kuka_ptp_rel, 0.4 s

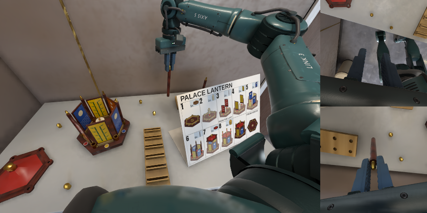R joints 111 45 -101 73 -77 98 28, 541 -313 287, 0 0 -100, 1 100 0, 13. L joints 144 43 -104 105 134 -104 44, 341 184 435, 0 2 -100, -31 -95 -2, 28. Torso joints 373. Base. Head -28 43. Camera 103 -39 527, 65 -34 -68, -46 -89 0

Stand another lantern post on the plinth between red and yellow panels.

R: PTP_REL {A1 0.43, A2 -8.27, A3 3.46, A4 3.41, A5 2.69, A6 1.41, A7 -2.86}
R: GRIP(0.0)
